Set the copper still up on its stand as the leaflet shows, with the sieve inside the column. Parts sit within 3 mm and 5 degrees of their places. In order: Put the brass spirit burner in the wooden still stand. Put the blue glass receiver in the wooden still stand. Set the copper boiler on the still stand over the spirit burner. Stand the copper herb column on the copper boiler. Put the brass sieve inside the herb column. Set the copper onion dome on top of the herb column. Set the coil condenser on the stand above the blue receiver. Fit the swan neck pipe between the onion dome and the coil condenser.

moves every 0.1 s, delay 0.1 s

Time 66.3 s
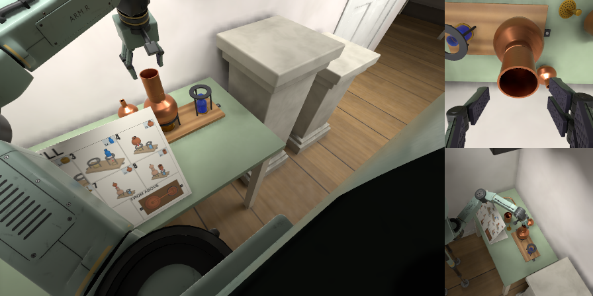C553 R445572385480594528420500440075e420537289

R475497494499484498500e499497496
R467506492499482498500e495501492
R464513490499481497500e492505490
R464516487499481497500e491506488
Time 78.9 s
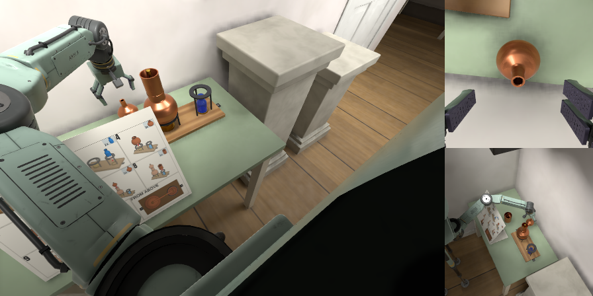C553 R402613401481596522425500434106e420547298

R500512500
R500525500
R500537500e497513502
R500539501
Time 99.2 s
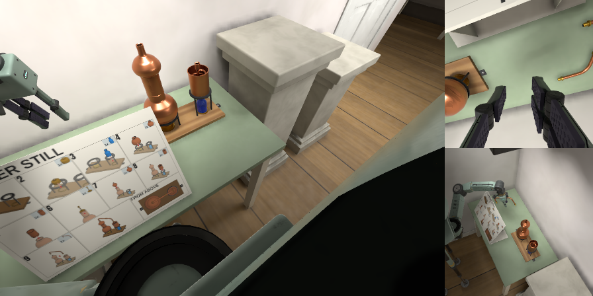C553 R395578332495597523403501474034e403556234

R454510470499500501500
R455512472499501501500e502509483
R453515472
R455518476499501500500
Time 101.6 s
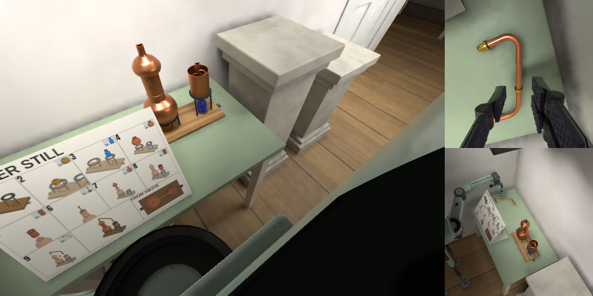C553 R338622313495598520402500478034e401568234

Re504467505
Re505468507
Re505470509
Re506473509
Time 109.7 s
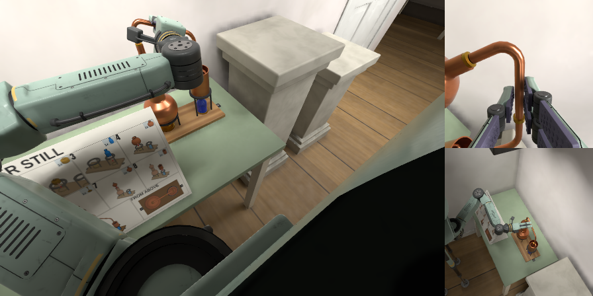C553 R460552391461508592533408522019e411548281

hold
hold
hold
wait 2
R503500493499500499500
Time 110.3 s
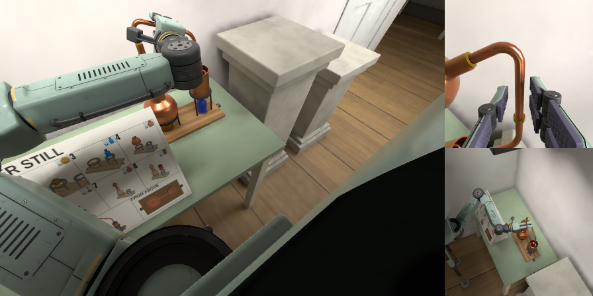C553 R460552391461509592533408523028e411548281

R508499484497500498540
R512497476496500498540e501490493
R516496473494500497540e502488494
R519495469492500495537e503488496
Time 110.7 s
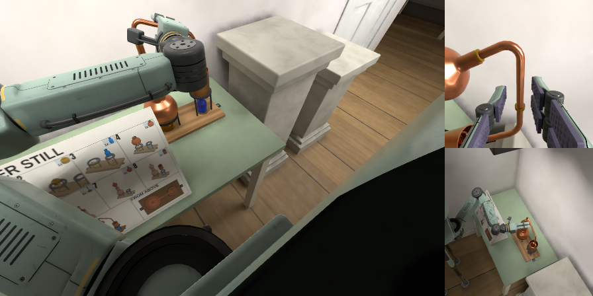C553 R464551382461515591530409528040e411545279

R521494468491500494500e504488499
R519495472492500494500
R516497479494500496500
R508499490497499498500
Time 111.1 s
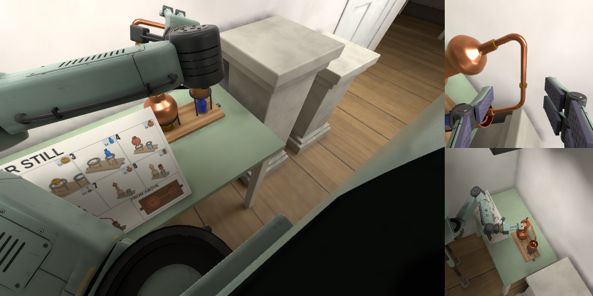C553 R472549371463527589523410537070e412542279

R503499497
hold
hold
hold
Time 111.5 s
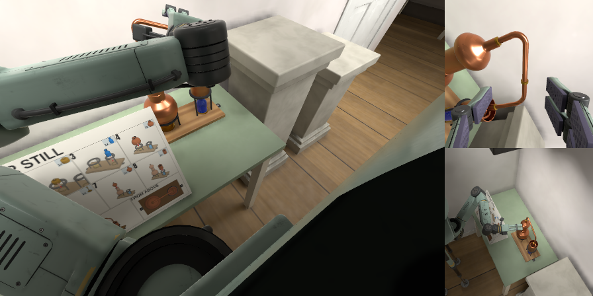C553 R472549370463528588522410538070e413541280

hold
hold
hold
hold
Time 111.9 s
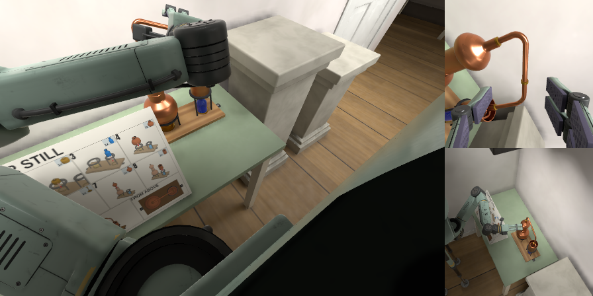C553 R472549370463528588522410538070e413541280

hold
hold
hold
hold
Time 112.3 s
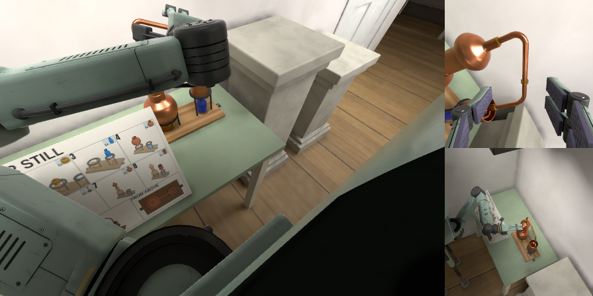C553 R472549370463528588522410538070e413541280

done
